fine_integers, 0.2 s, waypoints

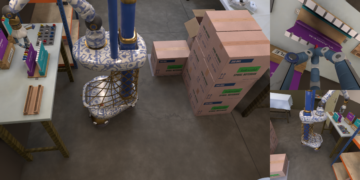R 519 45 937, 0 -1 -100, 0 100 -1, 0, tips 0 -6 147, 7 4 147, -7 4 148. Base. Camera -18 1177 1915, -12 -58 -80, -99 12 6
51896,4486,93654,51,-31397,113,0,0,-614,14720,750,426,14705,-654,400,14773,0,0,0

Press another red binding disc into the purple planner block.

51896,4486,93854,47,-31363,142,1299,0,-1714,14720,1450,826,14705,-1454,900,14673,-2,-3,-1
